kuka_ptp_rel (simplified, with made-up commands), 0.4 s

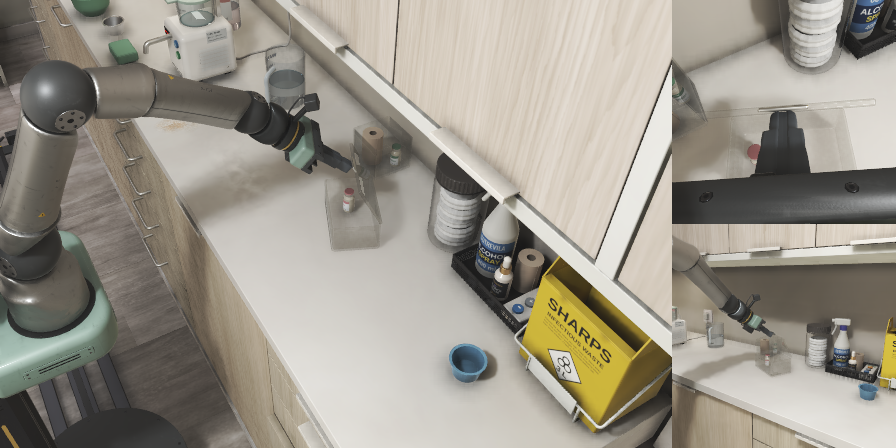R joints 55 22 59 115 -96 32 96, 631 -119 164, 72 -32 -61, -41 -91 0, 0. Torso joints 531. Base. Camera 77 -1027 1024, 37 62 -69, 86 -50 0

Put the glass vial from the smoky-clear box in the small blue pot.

PTP_REL {A1 -2.13, A2 5.37, A3 -0.68, A4 -7.89, A5 2.23, A6 2.15, A7 -7.03}
